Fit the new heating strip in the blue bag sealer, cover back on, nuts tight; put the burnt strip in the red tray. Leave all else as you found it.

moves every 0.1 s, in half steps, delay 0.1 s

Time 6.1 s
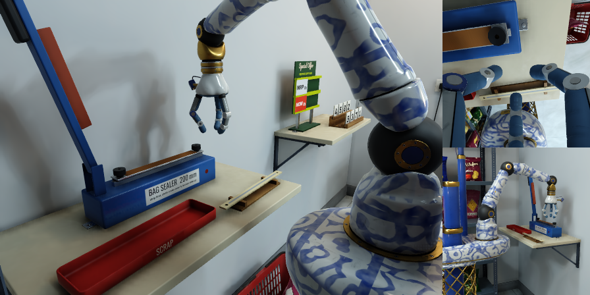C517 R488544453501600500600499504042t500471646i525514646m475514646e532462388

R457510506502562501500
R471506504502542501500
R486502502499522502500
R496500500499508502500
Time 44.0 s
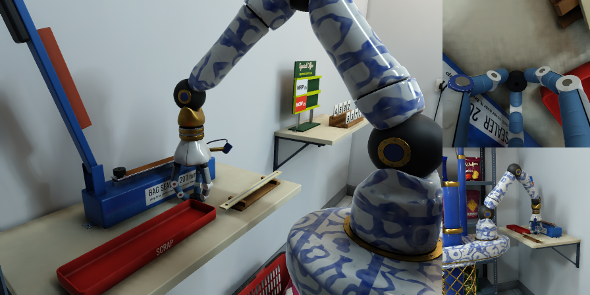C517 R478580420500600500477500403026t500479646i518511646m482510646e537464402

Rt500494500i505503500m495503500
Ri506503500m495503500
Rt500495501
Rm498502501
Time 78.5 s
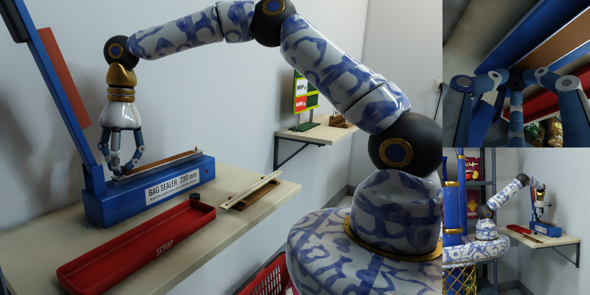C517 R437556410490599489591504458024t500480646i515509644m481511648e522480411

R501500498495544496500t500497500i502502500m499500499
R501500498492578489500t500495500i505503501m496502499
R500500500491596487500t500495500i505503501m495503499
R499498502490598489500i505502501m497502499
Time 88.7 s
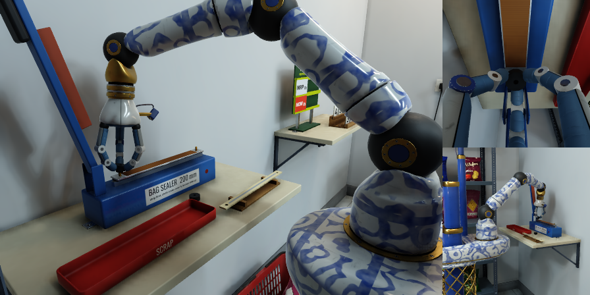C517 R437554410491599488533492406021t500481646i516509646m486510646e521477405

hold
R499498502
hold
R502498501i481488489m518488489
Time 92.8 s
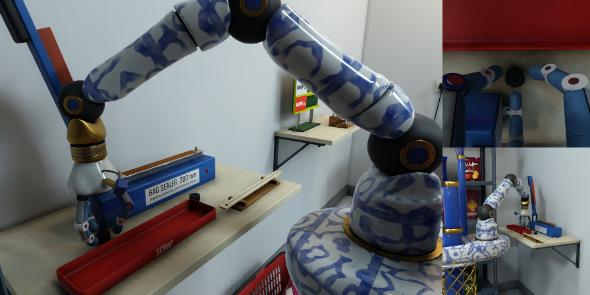C517 R436575378500600499407500464040t500472647i524514647m476513647e510477380

R531432486500514500500
R550436502501528498500
R559446520501538498500
R554462530500540500500
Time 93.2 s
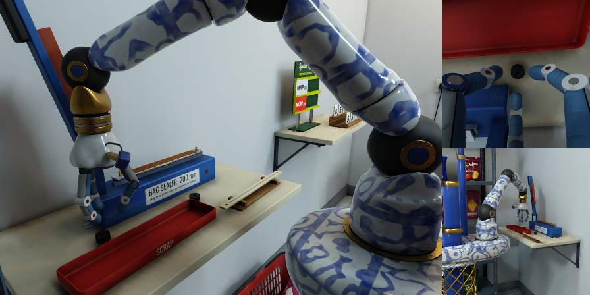C517 R445560377500600500402500482040t500472647i524514647m476513647e521467378

R541474531498532499500
R528484525499522497500
R514492513501512498500
hold
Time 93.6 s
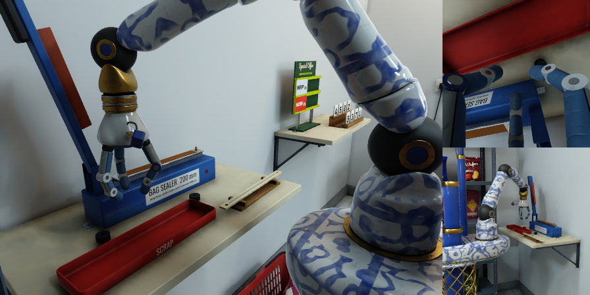C517 R451556382500600499400500499040t500472647i524514647m476513647e527463378

hold
R500500500
Ri501500500m500501500
Rt500492502i507504502m493504502
Rt500475505i522513505m478513505
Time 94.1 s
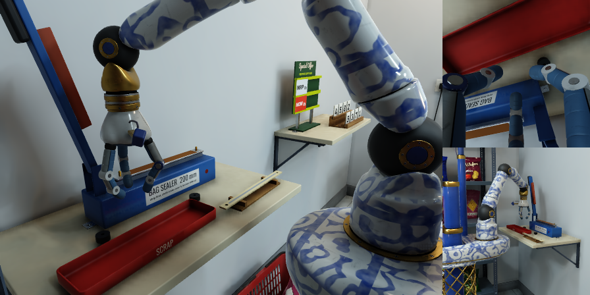C517 R452556382500600499400500500043t500471647i525514647m475514647e527463378

Rt500460503i537521502m463521502
Rt500456498i539523498m461523498
Ri528516495m472516495
Rt500483496
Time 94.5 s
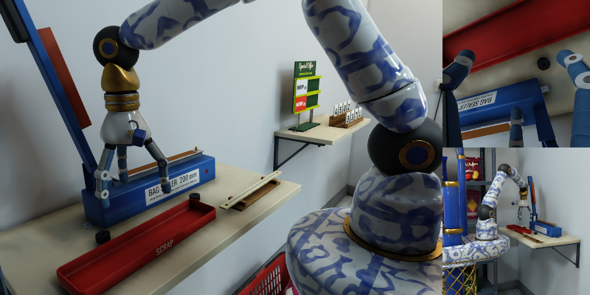C517 R452556382500600499400500500141t500421648i568539648m432539648e527463378

hold
hold
R503496512500506500500t500506500i498499500m502499500
R503494526500512500500t500513500i493496500m507496500
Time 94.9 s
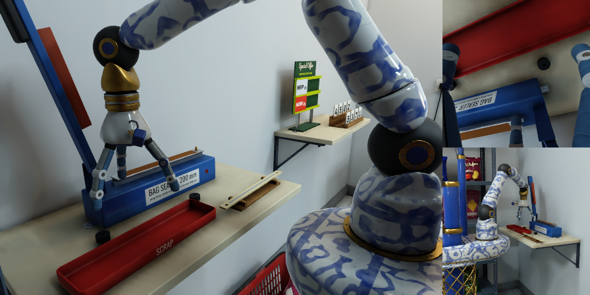C517 R452555384500600499400500503142t500421647i569540647m431540647e527462378

R505494531500514500500i490494500m510494500
R504494533500514500500t500509499i490495499m510495499
R504494533500512500500t500506499i491495499m509495499
R502496532500512500500t500506500i490494500m510494500
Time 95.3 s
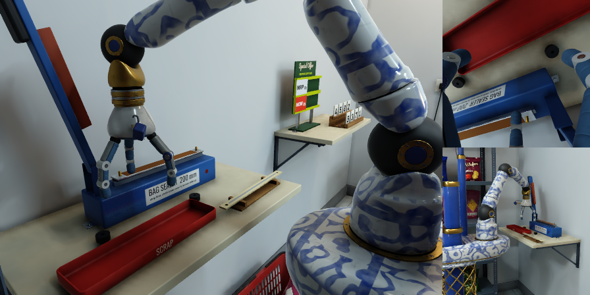C517 R453554390500600499401500511118t500433647i558534646m442534646e528462380

R502496532500514500500t500505500i489494500m511494500
R504498533500514500500t500506500i489493500m511494500
R504498533500514500500t500507500i490494500m511494500
R502498532500512500500t500508500i489494500m511494500
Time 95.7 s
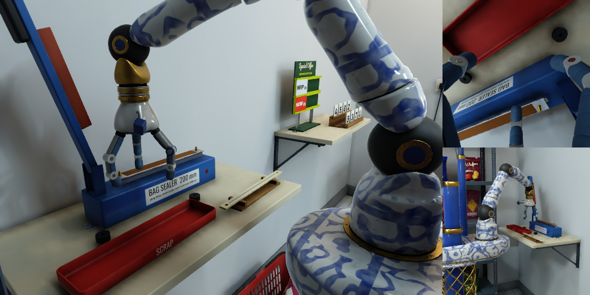C517 R453553397500600499402500522094t500440647i545526646m455526646e528463382

R501500534500512500500t500508500i489494496m511494496
R501500534500512500500t500509500i490494492m510494492
R502500532500512500500t500509500i494496494m506496494
R502500532500512500500t500509499i496498494m504497494
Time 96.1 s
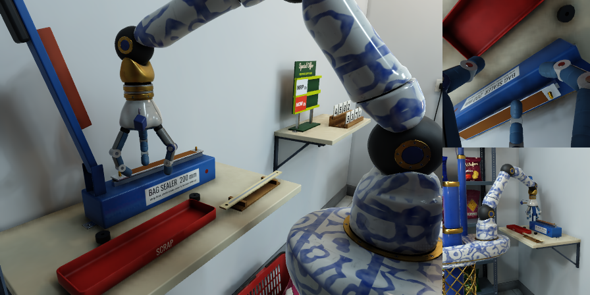C517 R454553404499600499405500530068t500451647i533519640m467519640e528463385

R501500534500512500500t500511493i498499497
R501502534500514500500t500509494i499499500m501500500
R502502532502514501500t500505501i494497498m505497498
R502500532502512501500t500501500i500500499m500500499
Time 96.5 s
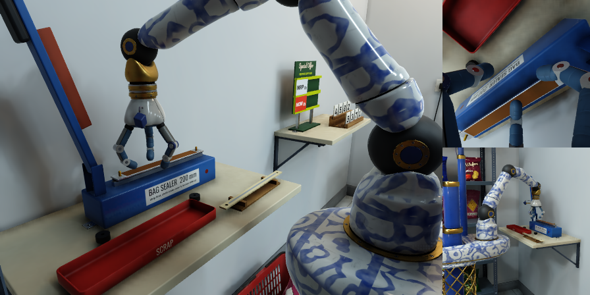C517 R454554412499600499408500540057t500462642i530518638m470518638e527464387

R502500532500512500500t500503496i500500499m500500499
R501502534500512500500t500507495i495497498m505497498
R501502534501512498500t500501497i502501501m498501501
R501500534500512500500t500499498
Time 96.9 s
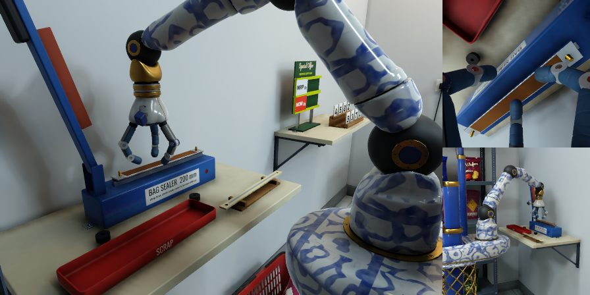C517 R454554419500600499412500548049t500466639i527516636m473516636e526466389

R501502534500512500500i504502501m496502501
R502502532500512500500
R500502531500512500500
R502502532500512500500
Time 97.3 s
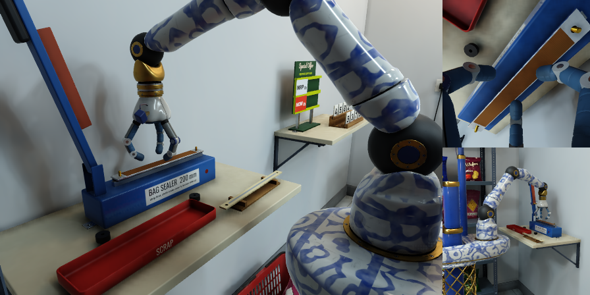C517 R455554426500600499417500556056t500464637i531518637m469518637e524468392

R501502534502512501500
R502500532502512501500
R500500531500512500500
R501502529500510500500
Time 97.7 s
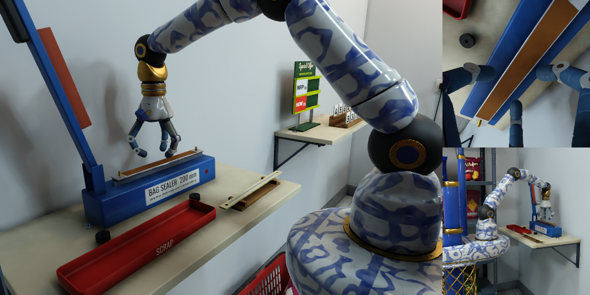C517 R455555433499600499423500563056t500464637i531518637m469518637e523470395

R502502519500506500500
hold
hold
hold
R501514498
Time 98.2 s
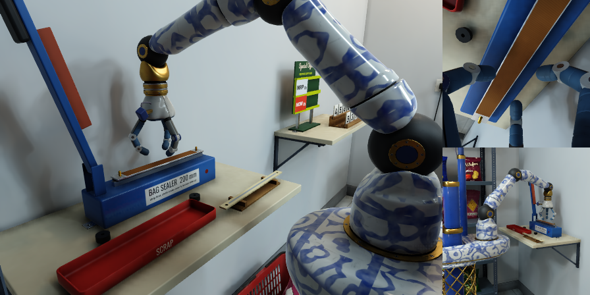C517 R455555436499600499424500565056t500464637i531518637m469518637e523471396

R502528496
R502532496
R502530496
R501518498
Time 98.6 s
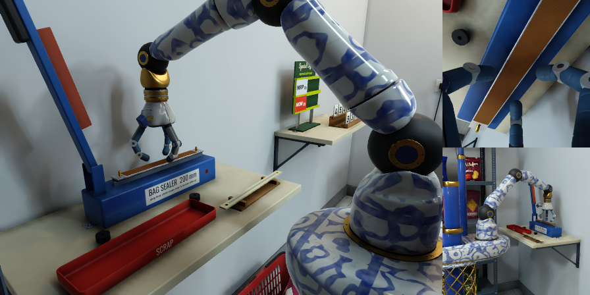C517 R455561435499600499424500565056t500464637i531518637m469518637e522472396

hold
R500500500
hold
Rt500502498i498499497m502499497
Rt500506495i493496495m507496495
